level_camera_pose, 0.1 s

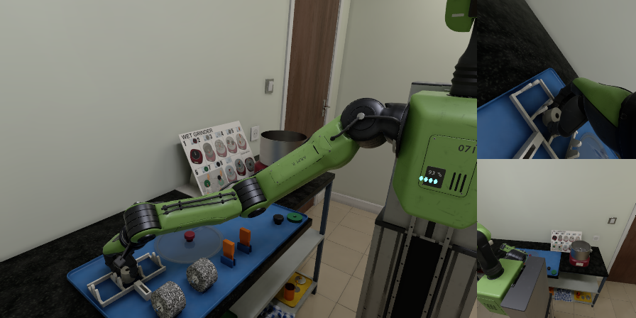R -277 530 616, 11 97 22, -90 0 43, 26, tips 15 26 124, 24 66 125, 6 68 125, -10 42 56. Base. Camera 569, 1 33 95, 100 -3 0
R431633404511597522410500543026t500500500i500500500m500500500r500500500 B500500500

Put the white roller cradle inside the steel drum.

R430628405511597522411500545012t501516496i499492498m499491497
